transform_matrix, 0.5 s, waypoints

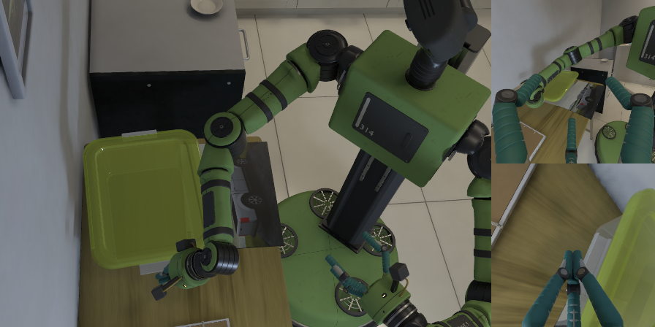R 624 -225 63, 23 -50 -84, 35 -76 55, 2. L 443 80 344, -25 -96 -7, -91 21 36, 102. Camera 979 130 1341, -48 -26 -84, -61 78 10
right matrix: 0.909 0.347 0.229 0.624 0.416 -0.760 -0.500 -0.225 0.000 0.549 -0.836 0.063; gripper: 0.002
left matrix: 0.333 -0.908 -0.254 0.443 -0.155 0.213 -0.965 0.080 0.930 0.360 -0.070 0.344; gripper: 0.102

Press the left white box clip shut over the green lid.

right matrix: 0.910 0.348 0.225 0.623 0.414 -0.761 -0.500 -0.226 -0.002 0.548 -0.836 0.091; gripper: 0.000
